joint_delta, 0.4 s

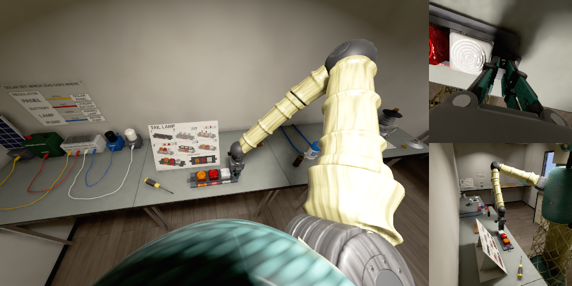R joints 120 45 16 128 -107 -37 -89, 514 -319 44, 1 -1 -100, -24 -97 1, 16. Torso joints 808. Base. Head -22 46. Camera 125 -31 807, 64 -26 -72, -37 -93 0

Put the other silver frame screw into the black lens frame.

R573521475505581486411508 T499 B500500500 E500500
